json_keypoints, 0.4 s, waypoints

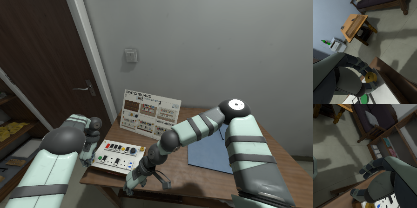R 300 15 880, -1 0 -100, -12 99 0, 35, tips 13 16 105, 20 63 106, 5 63 105, -8 34 55. L 494 240 847, 1 -1 -100, 88 -47 1, 22, tips 13 -22 104, 20 -57 106, 5 -58 106, -9 -34 56. Base. Camera 139 -24 1412, 78 -21 -59, -26 -97 0
{"right": {"points": [301.4, 15.4, 999.7, 303.7, -11.7, 879.6, 296.9, 42.6, 879.7], "thumb": [12.7, 15.6, 104.6], "index": [20.3, 63.0, 105.8], "middle": [5.4, 62.8, 105.3], "ring": [-8.2, 33.8, 55.0]}, "left": {"points": [493.2, 240.5, 966.8, 512.6, 229.8, 847.0, 475.2, 249.7, 846.7], "thumb": [13.4, -22.2, 104.4], "index": [20.3, -56.7, 106.0], "middle": [5.4, -57.7, 105.7], "ring": [-8.6, -33.9, 55.6]}, "base": [0.0, 0.0, 0.000]}

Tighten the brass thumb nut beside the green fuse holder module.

{"right": {"points": [300.9, 16.9, 999.7, 303.9, -10.4, 879.8, 297.1, 43.7, 879.7], "thumb": [13.0, 15.8, 104.5], "index": [20.3, 63.1, 105.8], "middle": [5.4, 62.9, 105.3], "ring": [-8.2, 34.0, 55.0]}, "left": {"points": [493.3, 241.5, 966.2, 515.9, 240.7, 846.3, 471.9, 241.6, 846.1], "thumb": [12.2, -23.9, 104.4], "index": [20.0, -55.1, 105.6], "middle": [5.5, -54.8, 105.6], "ring": [-8.6, -34.0, 55.7]}, "base": [-0.2, -0.1, 0.000]}
